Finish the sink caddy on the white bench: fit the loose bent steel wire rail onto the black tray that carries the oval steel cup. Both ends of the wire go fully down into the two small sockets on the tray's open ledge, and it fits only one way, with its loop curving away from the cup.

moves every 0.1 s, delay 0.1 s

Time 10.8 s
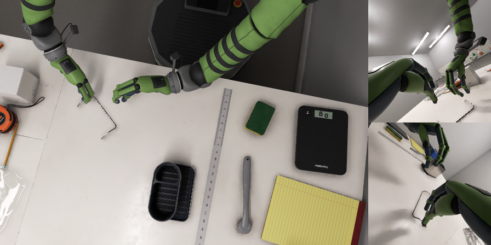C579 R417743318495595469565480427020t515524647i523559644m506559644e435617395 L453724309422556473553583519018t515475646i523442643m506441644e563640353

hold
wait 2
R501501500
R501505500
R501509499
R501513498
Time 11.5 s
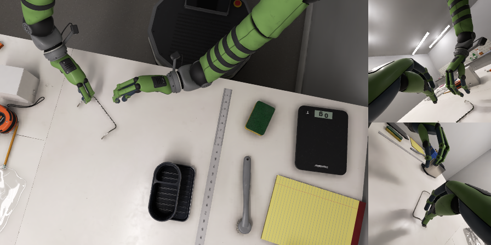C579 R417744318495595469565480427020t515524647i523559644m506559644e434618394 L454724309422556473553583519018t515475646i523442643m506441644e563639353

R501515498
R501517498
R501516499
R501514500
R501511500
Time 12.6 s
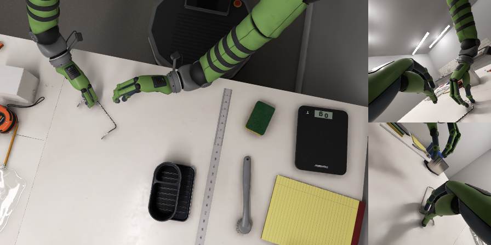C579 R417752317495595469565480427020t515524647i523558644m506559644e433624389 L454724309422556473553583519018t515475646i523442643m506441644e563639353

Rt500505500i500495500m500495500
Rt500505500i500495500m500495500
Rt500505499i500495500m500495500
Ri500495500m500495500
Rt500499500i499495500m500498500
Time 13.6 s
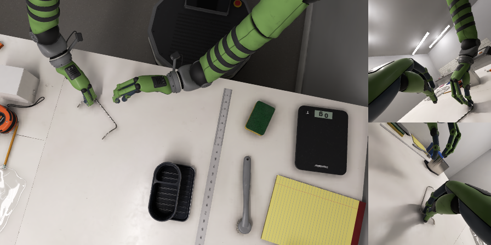C579 R417752317495595469565480427000t514534646i523549644m506550644e433624389 L454724309422556473553583519018t515475646i523442643m506441644e563639353

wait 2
R502493501500501500500 L500502501
R504487502500503499500 L498505500
R507485502503507496500 L496509499
R509487501506511491500 L494512498
R509490501509513487500e505496502 L493514498
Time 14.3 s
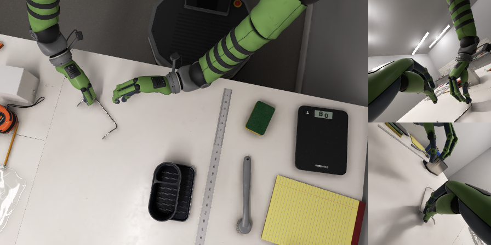C579 R418749317496595471562480424000t514534646i523548643m507550644e434621391 L453726309422556473553583519018t515475646i523442643m506441644e562642352

R507492500510513484500 L492515498
R505492500510512483500 L491515498
R504492499510512482500 L491515498
R502493499510511481500 L491515498
R502493499509510480500 L491515498
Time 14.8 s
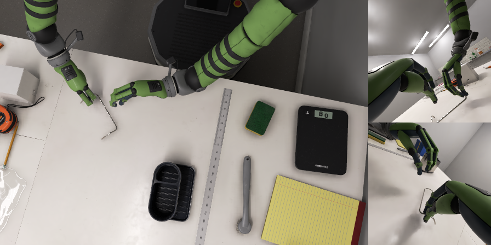C579 R422747318512598483544479413000t514534646i523548643m507550644e433621392 L449732308422556473553583519018t515475646i523442643m506441644e558648350

R500494499509509480500 L491515498
R499495499508508479500t503514498i499493497 L490515498
R498496499507507481500 L490515497
R497499499506505482500 L490514497
R497503499505503486500 L490512497
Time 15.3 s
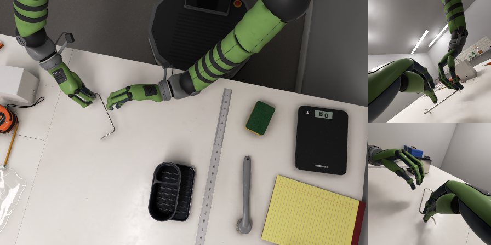C579 R423745317537593491528480406000t515534646i523548643m507550644e429626390 L445738306422556473553583519018t515475646i523442643m506441644e555654349

R498507499504502490500 L491510498
R499508500502501494500 L492507498
L494505499
L497502499
hold
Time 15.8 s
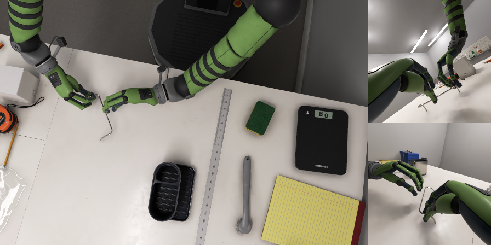C579 R422747317547588494524481405000t515534646i523548643m507550644e426630388 L442742305422556473553583519018t515475646i523442643m506441644e552658349

hold
hold
L499502501
L497504501500498501500
L494507500500497501500
L492509499499496502500
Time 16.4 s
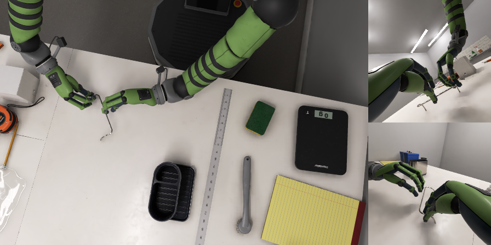C579 R422747317547588494524481405000t515534646i523548643m507550644e426630388 L441743305422556472553583519018t515475646i523442643m506441644e551660349

L491509498499495502500
L491509499499495502500
L492506499
L494504499500497501500
hold
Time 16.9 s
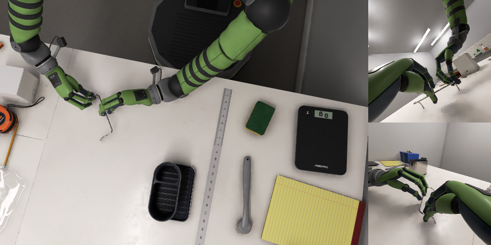C579 R422747317547588494524481405000t515534646i523548643m507550644e426630388 L437746304422554467550584521018t515475646i523442643m506441644e548664349

hold
hold
L501499501t500497500i500502500m500503500
Lt500495500i500504500m500505500
Li500504500m500505500
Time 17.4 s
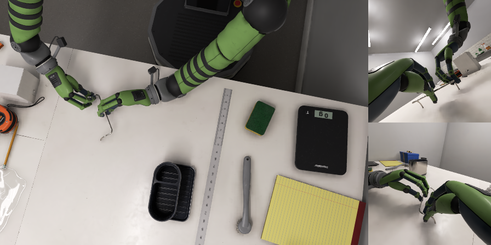C579 R422747317547588494524481405000t515534646i523548643m507550644e426630388 L436747303423554467549584522012t515472646i523445644m506445644e547665349

Lt500495500i500504501m500505500
Lt500496499i500504500m500505500
Lt500496499i500505500m500505500
Lt500496500i500506500m500505500
Lt499500500i500501500m500501499
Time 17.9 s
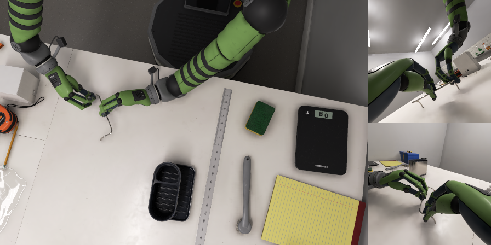C579 R422747317547588494524481405000t515534646i523548643m507550644e426630388 L436747303423554467549584522002t515468646i524451645m506451645e547665349

Lt500493500i499503498m500502498
Lt501485499i498506496m500503497
Lt501480498i498509495m500506497
hold
hold
Rt501510499i499495498m499495498 Lt502483498i498510496
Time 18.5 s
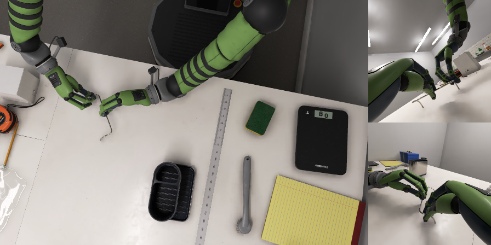C579 R422747317547588494524481405000t515534646i524549644m506550644e426630388 L436747303423554467549584522000t515465646i524451644m506450644e547665349

Rt500503500i500498499m500498499
Rt500499500i500501500m500501500
Rt500499500i500501500m500501500
Rt500498500i500502500m500502500
Rt500498501i500502500m500502500
Rt500493501i500505500m500505500
Rt500491501i499507500m500506500
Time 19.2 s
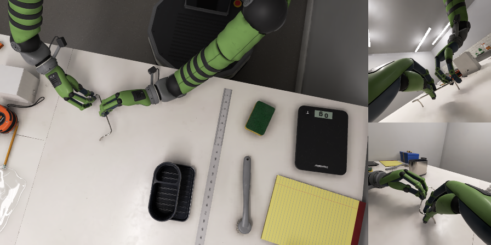C579 R422747317547588494524481405012t515528647i524554644m507555644e426630388 L436747303423554467549584522000t515465646i524451644m507450644e547665349

Rt500493500
Rt500497500
R500497501
R497488501
R494477500500501500500
R496464497500504499500 Lt503483498
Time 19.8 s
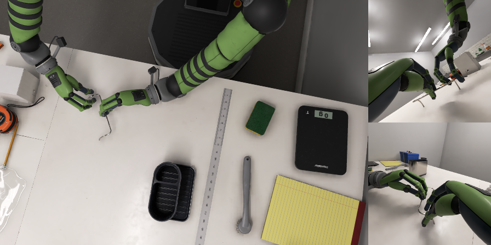C579 R422746317547588494524481405020t515523647i523558644m507559644e426629389 L436747303423554467549584522000t515465646i524451644m507450644e547665349

R500458494499509498500t500497500i500504500m499503500 L502498501
R506460492499515496500t500491500i500509500m499509500 L508492503500499500500
R511466491498520494500t500486499i500514500m500514500 L517485504500498500500
R516472490497523493500t500483498i500516500m500516500 L531476506501496499500
R520476489497525493500t500482498i500517500m500517500e513477515 L544472507502494497500
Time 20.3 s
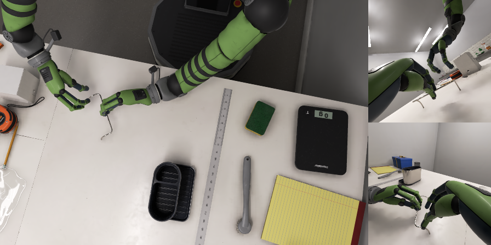C579 R423731313550585483504479402048t515510646i523573644m506573644e428619396 L440744304423554465549584523000t516465646i524451644m507450644e550661349

R524478488497525493500t500482497i500517500m500517500e516478513 L554470507502493497500
R527480487497525493500t500483498i500517500m500517499e520480510 L560472506502493496500
R530482486497525493500t500484500i500517500m500517500e523482508 L562475504502493497500
R532484485498525493500t501490501i500517500m500517500e528485504 L564477501502494497500
R535485483498525492500t500483496i500515500m500515500e534487501 L564479500502494497500
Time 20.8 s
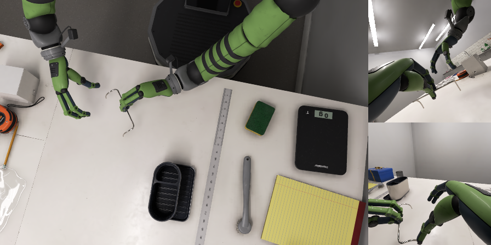C579 R432724307549580465473476407097t515487645i523599644m506599644e436611401 L460735306429558461550581529000t516465646i524451644m507450644e565644351

R537486482498525492500e542489497 L565481498502494497500
R539487481497525493500t500491497 L564483497502494497500
R540488481497525493500 L565485495502494497500
R541489480497525493500 L565486493502494497500e536474514
R542491480498525493500 L565487491502494497500
